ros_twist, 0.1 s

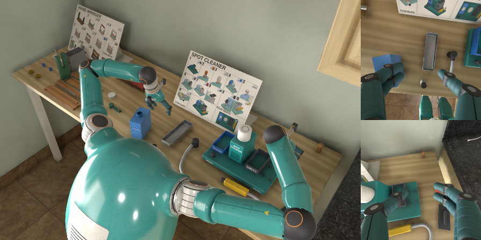R 491 -364 251, 64 -7 -77, -12 -99 0, 51, tips 0 -35 145, 12 34 146, -12 34 146. L 402 204 195, 28 0 -96, 7 -100 2, 70, tips 0 44 145, 12 -43 146, -12 -43 147. Base. Camera -437 -585 1219, 56 45 -69, 63 -78 0

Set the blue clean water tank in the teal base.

right_twist: {linear: {x: 0.000, y: 0.000, z: 0.000}, angular: {x: 0.00, y: 0.00, z: 0.00}}
right_gripper: {position: 0.052}
right_thumb: {thumb_x: 0.000, thumb_y: 0.000, thumb_z: 0.000}
right_index: {index_x: 0.000, index_y: 0.000, index_z: 0.000}
right_middle: {middle_x: 0.000, middle_y: 0.000, middle_z: 0.000}
left_twist: {linear: {x: -0.076, y: 0.206, z: -0.035}, angular: {x: -0.01, y: 0.10, z: 0.42}}
left_gripper: {position: 0.070}
left_thumb: {thumb_x: 0.000, thumb_y: 0.000, thumb_z: 0.000}
left_index: {index_x: 0.000, index_y: 0.000, index_z: 0.000}
left_middle: {middle_x: 0.000, middle_y: 0.000, middle_z: 0.000}
cmd_vel: {linear: {x: 0.000, y: 0.000}, angular: {z: 0.00}}
